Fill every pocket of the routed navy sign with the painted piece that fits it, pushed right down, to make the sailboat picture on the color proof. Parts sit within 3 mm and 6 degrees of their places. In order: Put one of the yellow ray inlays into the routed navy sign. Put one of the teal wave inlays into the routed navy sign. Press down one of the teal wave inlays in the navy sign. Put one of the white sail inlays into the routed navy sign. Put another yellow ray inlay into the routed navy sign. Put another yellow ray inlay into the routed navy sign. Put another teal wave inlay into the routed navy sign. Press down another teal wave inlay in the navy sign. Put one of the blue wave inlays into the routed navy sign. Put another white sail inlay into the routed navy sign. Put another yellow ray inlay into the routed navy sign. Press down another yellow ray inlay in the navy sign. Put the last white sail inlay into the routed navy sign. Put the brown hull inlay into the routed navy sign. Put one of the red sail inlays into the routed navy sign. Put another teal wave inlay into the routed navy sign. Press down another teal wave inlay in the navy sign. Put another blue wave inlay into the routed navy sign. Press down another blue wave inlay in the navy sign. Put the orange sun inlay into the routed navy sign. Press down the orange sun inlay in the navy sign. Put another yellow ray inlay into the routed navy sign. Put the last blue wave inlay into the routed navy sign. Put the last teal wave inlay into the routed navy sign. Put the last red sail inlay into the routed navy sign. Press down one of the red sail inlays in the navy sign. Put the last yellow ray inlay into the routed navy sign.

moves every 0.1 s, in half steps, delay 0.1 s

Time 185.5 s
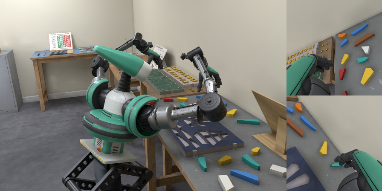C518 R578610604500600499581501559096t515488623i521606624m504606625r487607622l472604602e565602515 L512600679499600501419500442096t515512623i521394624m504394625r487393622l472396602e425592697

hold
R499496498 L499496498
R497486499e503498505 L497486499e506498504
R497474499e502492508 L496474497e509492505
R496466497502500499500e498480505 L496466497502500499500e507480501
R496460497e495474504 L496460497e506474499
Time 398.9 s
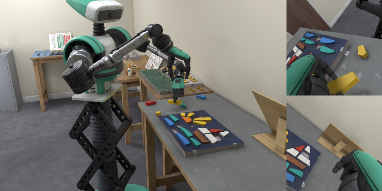C518 R533573531500600500597500523027t515518625i515576626m507544574r490540566l479539560e438561500 L546649664498600498516502599015t515474624i516432625m507456568r490460561l478460555e496570739

L573500395499444498500e550528457
L573498395498444496500e552524452
L571500396499444498500e553524445
L566502403499446498500
L559506415501454497500
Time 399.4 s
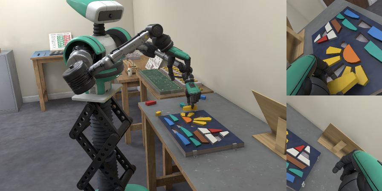C518 R533573531500600500597500523027t515518625i515576626m507544574r490540566l479539560e438562500 L565649636499600498466502594015t515474624i516432625m507456567r490459560l479460555e511577724

L540518445500470496500
L519530475500484496500
L504524494
L500508500
L499502503500500500500
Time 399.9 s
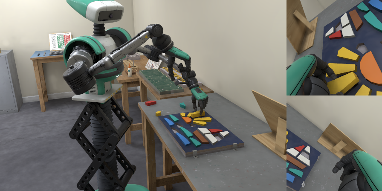C518 R534573531500600500597500523027t515518625i515576626m507544574r490540566l479539560e438561500 L571653628501600498452503588015t515474624i516432625m507456567r490459560l479460555e515581717

hold
Lt502494499r500499499l500500499
L500500500
L499502498502498499500
L500506496502496499500
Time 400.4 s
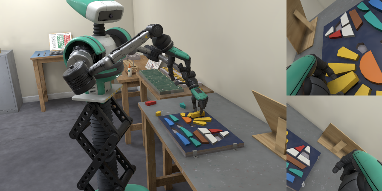C518 R534573531500600500597500523027t515518625i515576626m507544574r490540566l479539560e438561500 L571654628501600498452502587015t516474625i516432625m507456567r490458559l478460554e515581717

L500508496
L499510498
L500510500502500499500
L501512502
L499512503
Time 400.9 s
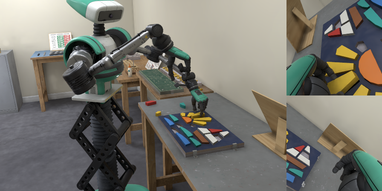C518 R534573531500600500597500523027t515518625i515576626m507544574r490540566l479539560e438561500 L571656628502600499451501587015t516474625i516432625m507456567r490458559l478460554e515582716

L498510501
L500510500
L500510500
L500508500t499494499i500505499
hold
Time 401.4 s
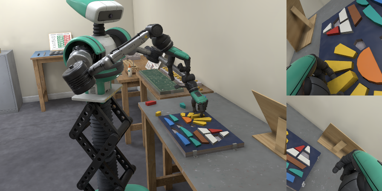C518 R533573531500600500597500523027t515518625i515576626m507544574r490540566l479539560e438561500 L571658627502600499451502587015t516474625i515432625m507456567r490458559l478460554e515583716

hold
L500500500
L500498500
L504498503
L506498504499502498500
hold
L503500501500500500500
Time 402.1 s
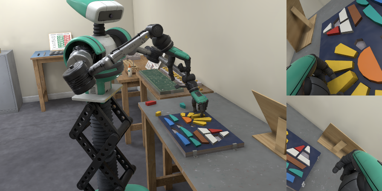C518 R533573531500600500597500523027t515518625i515576626m507544574r490540566l479539560e438562500 L571658628502600499451502587015t516474625i515432625m507456567r490458559l478460554e515583716

L502502499
L502504499
hold
L501504502
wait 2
L500500500
hold
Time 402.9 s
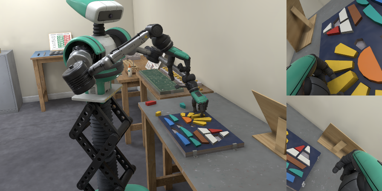C518 R533573531500600500597500523027t515518625i515576626m507544574r490540566l479539560e438561500 L571658628502600499451502587015t516474625i515432625m507456567r490458559l478460554e515583716

hold
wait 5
Lt499496499i500503500
Lt500499500i500501500
Lt500501500i500499500
Lt500502500
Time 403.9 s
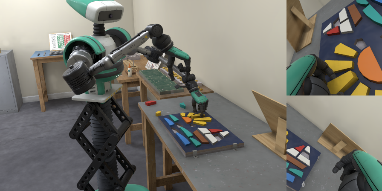C518 R533573531500600500597500523027t515518625i515576626m507544574r490540566l479539560e438561500 L571658628502600499451502587016t516475625i515432626m507456567r490458559l478460554e515583716

L500500500t500502500i500498500
Lt500503500i500497500
Lt500506500i500495500m500500502r500500501l500500501
Lt499506500m500500504r500501503l500500502
Lt499505500m500500505r500501505
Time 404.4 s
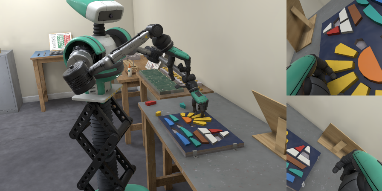C518 R534573531500600500597500523027t515518625i515576626m507544574r490540566l479539560e438561500 L571658628502600499451502587021t516478625i515428625m507456568r490458560l478460554e515583716

Lm500500504r500501505l500500502
L500494500t499502499m500500503r500500502
L500476500r500500502l500500502
L500462500t500499500
L500474500t500498500
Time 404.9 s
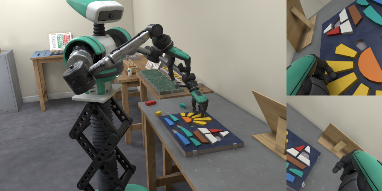C518 R534573531500600500597500523027t515518625i515576626m507544574r490540566l479539560e438561500 L571655628502600499451502587028t515483624i515425625m507456574r490460565l478460557e515582717

L500492500l501501502
hold
Lt500497500i500504500
Lt500492500i500509500
Lt500489500i500512500
Lt500489500i501512500
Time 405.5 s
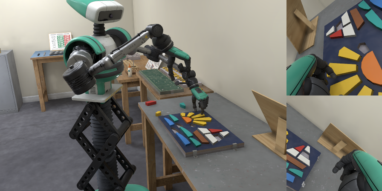C518 R534573531500600500597500523027t515518625i515576626m507544574r490540566l479539560e438561500 L571653628502600499451502587021t515479624i515429626m507456574r490460566l479461559e515581717

Lt500490500i500506500
Lt500501500i500503499
Lt501497499i501506498m500500498r500500498l500500499
Lt500499500i500502500m499500501r499500500l500500501
Lt500499500m499500501l500500501
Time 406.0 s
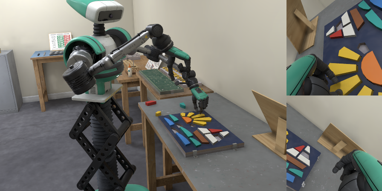C518 R534573531500600500597500523027t515518625i515576626m507544574r490540566l479539560e438561500 L571653628502600499451502587005t515469624i516441625m507456573r490460566l479461559e515581717

Lt500497499i500502499m500500499r500500499l500500499
Lt500499500i500499500m500500501r501500500l501500500
Lt500499500i500502500m500501500
Lt500497500i500503500m500500498r500500498l500500499
Lm500500497l500500497
L498500501t500500501i500497501m500500501r500500501l500500501
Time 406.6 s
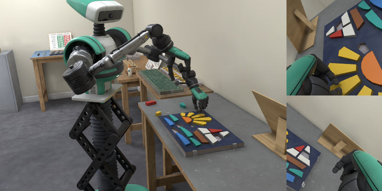C518 R534573531500600500597500523027t515518625i515576626m507544574r490540566l479539560e438561500 L571653628502600499451502587000t516464623i516446625m506456572r490460564l479461558e515581717

L498510501m500500502r500500502l500500502
L500518500m500500502l500500502
L500518500
L500510500
L500504500
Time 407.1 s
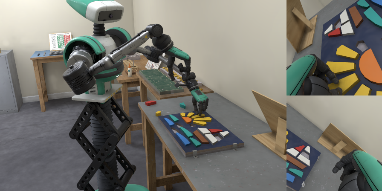C518 R533573531500600500597500523027t515518625i515576626m507544574r490540566l479539560e438561500 L571656628502600499451502587001t515466625i516442626m506457574r490460566l479461560e515583716

Li499499500
Lt499499500
hold
L501498502
L501476506500498500500t500499499
L505456520500490500500t500502499i499497499
L516464559500470500500t500508500i499492500
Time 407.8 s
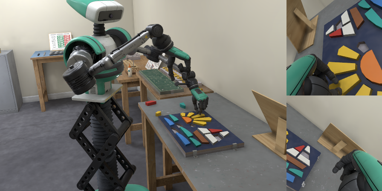C518 R534573530500600500597500523027t515518625i515576626m507544574r490540566l479539560e438562500 L572651629502600499448502586001t515465624i516441625m506456574r490460566l479461560e514581718

L522484599500450500500t500514500i499487500
L526494621498438501500t500513500i499488500
L530498625498434501500t500508500i500492500
L531500627500434500500
L530500625500434500500i500499500
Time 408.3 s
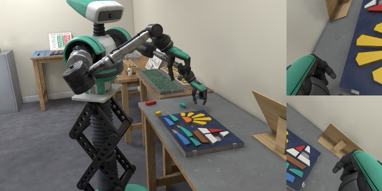C518 R533573531500600500597500523027t515518625i515576626m507544574r490540566l479539560e438561500 L580649660502600499411502546023t515480624i515427625m506457574r490460566l479461560e503576733

L530500625500434500500e475480526
L530500625500434500500e479478521
L531500627502434499500
L530500625502434499500
L530500625500434500500
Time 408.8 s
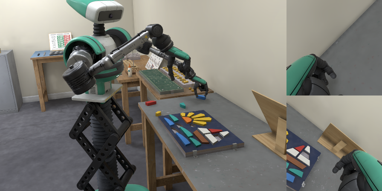C518 R533573531500600500597500523027t515518625i515576626m507544574r490540566l479539560e438561500 L588649694503600501401503485023t515480624i515427625m506457574r490460566l479461560e498571738

L529502624500436500500
L527506614500440500500
L522516596500448500500
L513528558502468499500
L505534524503486501500
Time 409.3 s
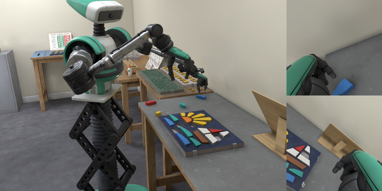C518 R534573531500600500597500523027t515518625i515576626m507544574r490540566l479539560e438561500 L595652722503600502420503440023t515480624i515427625m506457574r490460566l479461560e500574736

L502524504
hold
hold
hold
hold
L500514500
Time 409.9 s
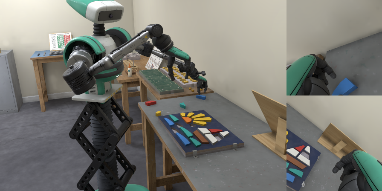C518 R533573531500600500597500523027t515518625i515576626m507544574r490540566l479539560e438561500 L595655722502600503421503439023t515480624i515427625m506457574r490460566l479461560e500575735

L500526500t500497500i500502500
L500530500t501496500i501504500m500500499l500500499
L501526502499500498500t500498500i500502500m500500501l501500500
L500516500t500495500i500505500m500500501
Lm500500501
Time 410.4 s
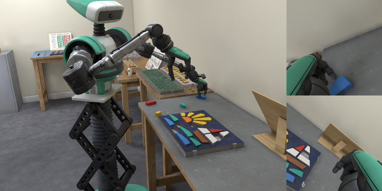C518 R534573531500600500597500523027t515518625i515576626m507544574r490540566l479539560e438562500 L596662722502600502421503439019t515477624i515429625m506457574r490460566l479461559e501578733

Lt500496500i500505500
Lt500496500i500505500
Lt500498499i500503499
L500494500t500496499i500504499m500500497r500500498l500500498
L500474500t500494499i500505499r500500497
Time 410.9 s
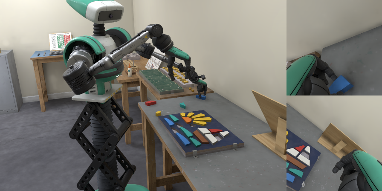C518 R534573531500600500597500523027t515518625i515576626m507544574r490540566l479539560e438562500 L596662722503600502421503439014t515474624i515433625m506457574r490460566l479461559e501578733

L497450495m500500497l500500497e495472513
L483440466500504500500m500500497r500500497
L470444434500508500500
L459466407501510502500t501495499m500500497r500499498l500499498
L452488388501512502500
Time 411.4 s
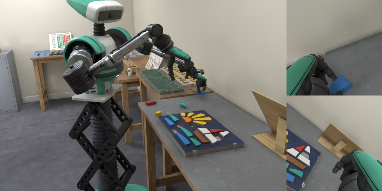C518 R533573531500600500597500523027t515518625i515576626m507544574r490540566l479539560e438561500 L591649713503600502418504442013t515473625i515433626m507456570r490460562l479461556e499572737

L448500381498512501500
L448502381498512501500
L446502382501512502500
L446502382501512502500e526524472
L449500382498514501500e530526465
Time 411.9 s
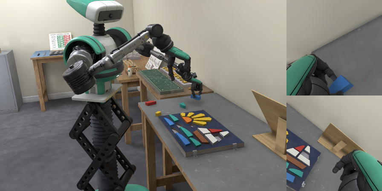C518 R534573531500600500597500523027t515518625i515576626m507544574r490540566l479539560e438561500 L576649681503600502413504452013t515473625i515433626m507456568r491459561l479460555e503578732

L449500382498514501500e531532458
L446502382501512502500e533538448
L449500382500512500500e534538441
L449500382500514500500e533540435
L447500383500514500500e531540427
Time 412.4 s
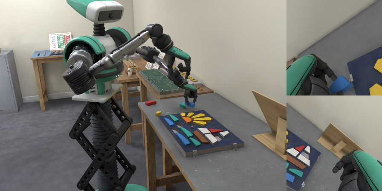C518 R534573531500600500597500523027t515518625i515576626m507544574r490540566l479539560e438562500 L562649649504600501407504463013t515473625i515433626m507456568r491459561l479460555e511588718

L446500382500512500500e529538419
L449498382498512501500e526534412
L447500383499514503500e519532406
L447500383500514500500e514528402
L446500382500512500500e510524397
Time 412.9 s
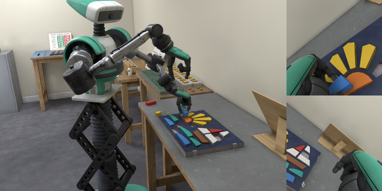C518 R534573531500600500597500523027t515518625i515576626m507544574r490540566l479539560e438561500 L547648617503600501403503474013t515473625i515433626m507456568r491459561l479460555e517597693

L447500383500512500500e503520396
L451500390500512500500e496514402
L458504405498510501500e491510413
L471518436497508499500
L487526469t499495499i501506499
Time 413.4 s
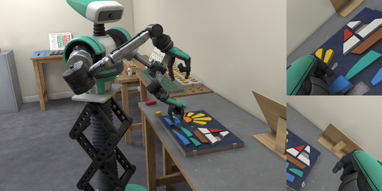C518 R533573530500600500597500523027t515518625i515576626m507544574r490540566l479539560e438562500 L534650589503600500401503484013t515473625i515433626m507456568r491459561l479460555e516601669

L496520493
hold
hold
hold
hold
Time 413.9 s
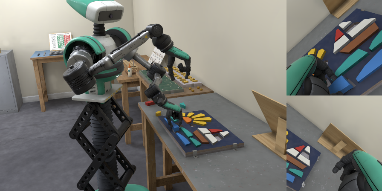C518 R534573531500600500597500523027t515518625i515576626m507544574r490540566l479539560e438562500 L533653587504600499401504485013t514473625i515434626m507457568r491459561l479460555e515602668

L501502497500494500500
L503506496498488501500
L504508498498490501500
L503508501t502495499
L500508500
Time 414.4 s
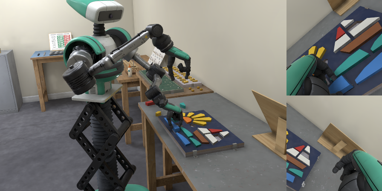C518 R533573530500600500597500523027t515518625i515576626m507544574r490540566l479539560e438562500 L534654586503600499402503479013t514473625i515434626m507457568r491459561l479460555e514603667

L498510501
L500510500
L500512500
L499514498
L500512500
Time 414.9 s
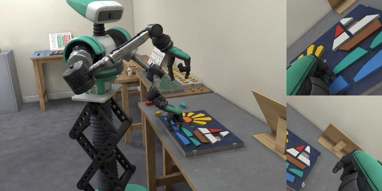C518 R533573531500600500597500523027t515518625i515576626m507544574r490540566l479539560e438562500 L534658586504600499402503479013t515473625i515434626m507457568r491459561l479460555e513604667

L500504500
hold
hold
L500500500
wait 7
Lt501496499i500504499
Lt500499500i500501500
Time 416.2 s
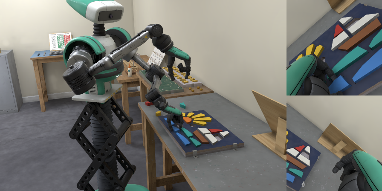C518 R533573531500600500597500523027t515518625i515576626m507544574r490540566l479539560e438562500 L534658586503600499402503479013t514473624i515434626m507457568r491459561l479460555e513604667

Lt500501500i500499500
Lt500502500i500499500
Lt500503500i500498500
Lt500503500i500498500
Lt500504500i500497500
Lt500504500
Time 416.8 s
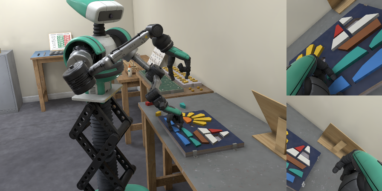C518 R533573531500600500597500523027t515518625i515576626m507544574r490540566l479539560e438562500 L534658586503600499402503479016t514475624i515431626m507457568r491459561l479460555e513604667

Lt500504500i500497500
Lt500503500
L500496500i500497500
L501478502
L503460510i500495499m500500501r500500501l500500501
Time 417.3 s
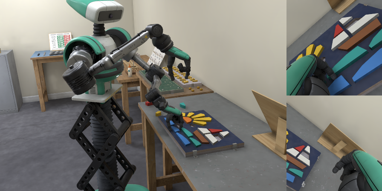C518 R533573531500600500597500523027t515518625i515576626m507544574r490540566l479539560e438562500 L533657586503600499402503479022t514479624i515429626m507457568r491459561l479460555e513603667

L510458542t501500500i500498500m500500504r500500502l500501502
L517468581t501499500i500500499m500500505r500501503l500501503
L523482607i500502500r500501503e513484603
L524494617502498499500m500500502l500500502e506480613
L524500622m500500501r499500502l500500502e495476616
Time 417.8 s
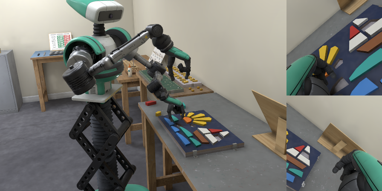C518 R533573530500600500597500523027t515518625i515576626m507544574r490540566l479539560e438562500 L537649601504600499402503479022t515479624i515427625m507457573r491460564l479461558e516601682

L523502620m500500501e484472617
L525500619e476462614
L525500619501498502500e468456612
L524498622e460448604
L524498622e453442599
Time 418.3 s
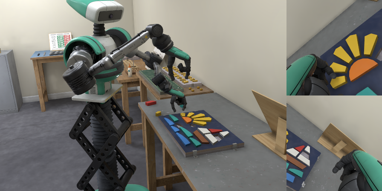C518 R533573530500600500597500523027t515518625i515576626m507544574r490540566l479539560e438562500 L545649637504600500403503478022t515479624i515427625m507457574r490460566l478461559e509589719

L523500620e447438591
L523500620e443434579
L526498621502498499500e442430568
L525500619
L522506609500498500500
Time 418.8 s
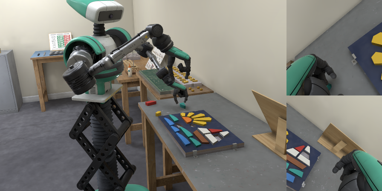C518 R533573531500600500597500523027t515518625i515576626m507544574r490540566l479539560e438561500 L552649670504600501403504477022t515479624i515427625m507457574r490460566l478461559e494571740

L519512593
L511522559
L505530524
L503522505
hold
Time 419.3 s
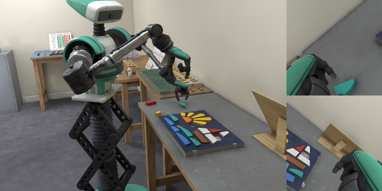C518 R533573531500600500597500523027t515518625i515576626m507544574r490540566l479539560e438561500 L555654687503600500403503477022t515479624i515427625m507457574r490460566l478461559e489566744

hold
hold
L500512500
L500526500t500498500i500502500
L500530500t500497500i500503500
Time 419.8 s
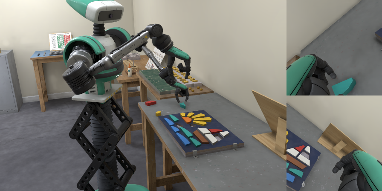C518 R533573531500600500597500523027t515518625i515576626m507544574r490540566l479539560e438561500 L555658687503600500403503477021t515478624i515428625m507457574r490460566l478461559e489567743

L500526500t500496500i500503500m500500498r500499498l501500498
L498516501t500496500i500504500m500500501r500500501l501500500
Lt500496500i500504500r500500501
Lt500496500i500504500
Lt500496500i500505500
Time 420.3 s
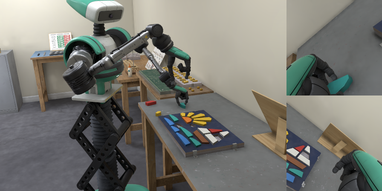C518 R533573531500600500597500523027t515518625i515576626m507544574r490540566l479539560e438561500 L555661687503600500403503477013t515473624i515433625m507457574r490460566l479461559e490569743

Lt500496500i500505500
Lt500497499i500503499m500500499r500500499
Lm500500497r500500497l500500498
L500496500
L500476500m500500497r500500497l500500497
L500452496501504502500t500497499i500504499m500500497r500499498
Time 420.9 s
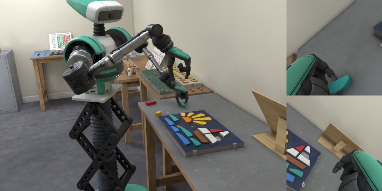C518 R534573531500600500597500523027t515518625i515576626m507544574r490540566l479539560e438561500 L555659687504600500403504477012t515472624i515434625m507457572r490460563l479461557e490568743

L497442475501524502500
L492444453500546500500
L491466440500562500500
L490488434500570500500
L490498429498574501500
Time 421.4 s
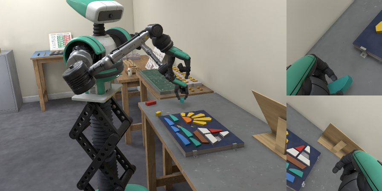C518 R533573531500600500597500523027t515518625i515576626m507544574r490540566l479539560e438561500 L554649676503600500401503513012t515472624i515434625m507457569r490459562l479461556e487563745

L489500427498574501500
L489500427498574501500
L490500429498574501500
L489500427498574501500
L489500427498574501500e544520472
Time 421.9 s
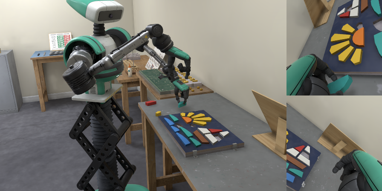C518 R533573531500600500597500523027t515518625i515576626m507544574r490540566l479539560e438561500 L550649655501600498438502578012t515472624i515434625m507457569r490459562l479461556e493568741

L489498427498574501500
L489498427498572501500
L489500427498574501500
L489498427497574499500
L488498426497574499500
